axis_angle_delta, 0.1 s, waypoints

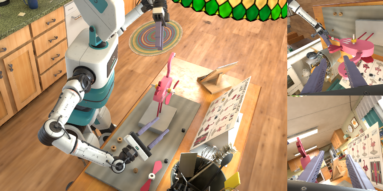R 465 -336 204, 57 75 33, 76 -33 -57, 58. L 381 -39 422, 17 -72 -67, 16 69 -71, 45. Base. Camera 480 -1229 1148, -9 75 -66, 98 20 9

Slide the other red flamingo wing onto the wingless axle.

right position: -0.6 -4.0 -2.0; rotation: -0.99 -0.14 -0.09 15.9
left position: 0.1 0.0 -0.1; rotation: 0.74 0.15 0.66 0.1
base: 0.0 0.0 0.0
